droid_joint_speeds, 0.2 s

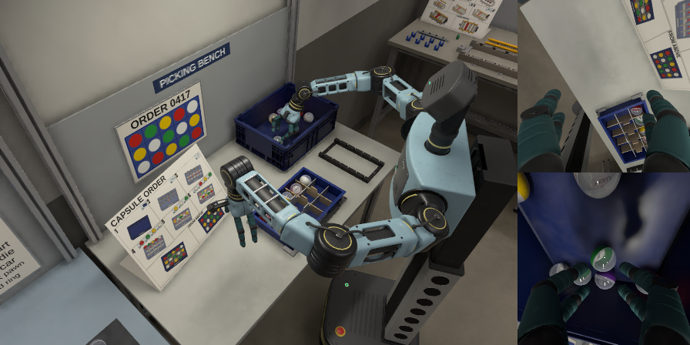R joints 75 66 -87 83 -86 56 39, 574 -363 93, 34 23 -91, -87 46 -20, 42, tips 19 -29 131, 19 29 131, -19 29 131, -19 -29 131. L joints 107 43 -101 78 -78 93 -16, 550 254 250, 0 0 -100, 64 -77 0, 112, tips 18 66 131, 19 -66 131, -19 -66 131, -19 66 131. Torso joints 759. Base. Camera 311 874 1160, 19 -66 -72, -96 -28 0

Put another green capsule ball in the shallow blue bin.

[0.00, -0.01, 0.00, 0.00, -0.01, 0.00, 0.02, 0.63, 0.000, 0.000, 0.000, 0.000, 0.000, 0.000, 0.000, 0.000, 0.000, 0.000, 0.000, 0.000, 0.00, 0.00, 0.00, 0.00, 0.00, 0.00, 0.00, 0.00, 0.000, 0.000, 0.000, 0.000, 0.000, 0.000, 0.000, 0.000, 0.000, 0.000, 0.000, 0.000, 0.000, 0.000, 0.000, 0.00]
